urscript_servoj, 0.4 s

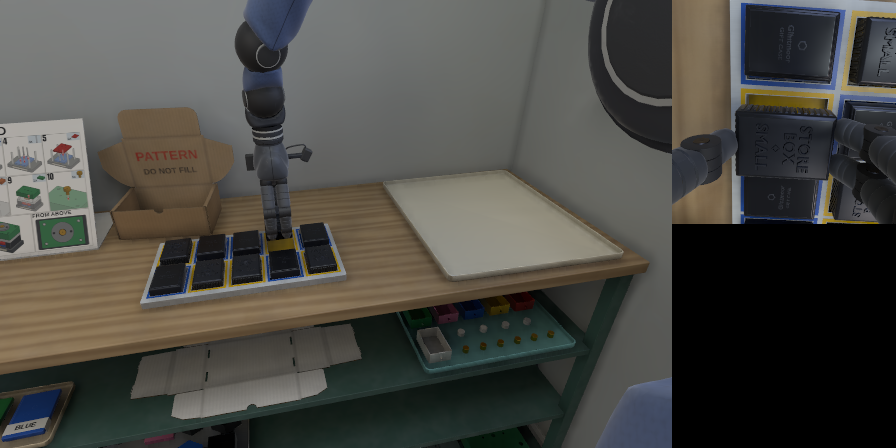R joints 1 126 -62 110 -24 17 12, 286 -866 72, 0 0 -100, 4 100 0, 72, tips 0 -47 176, 15 47 178, -15 47 178. Torso joints 735. Base. Camera 337 -80 498, -20 -85 -49, -97 24 -2
servoj([0.0121, 2.1926, -1.0856, 1.9256, -0.4224, 0.2949, 0.2104])
rq_move(135)
set_thumb([0.000, -0.047, 0.176])
set_index([0.015, 0.047, 0.178])
set_middle([-0.015, 0.047, 0.178])
set_torso([0.735])
set_base([0.000, 0.000, 0.0000])

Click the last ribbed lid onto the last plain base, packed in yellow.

servoj([-0.0006, 2.1460, -1.0846, 1.9096, -0.4200, 0.2618, 0.2056])
rq_move(160)
set_thumb([0.000, -0.020, 0.171])
set_index([0.015, 0.025, 0.175])
set_middle([-0.015, 0.025, 0.175])
set_base([0.000, 0.000, -0.0001])
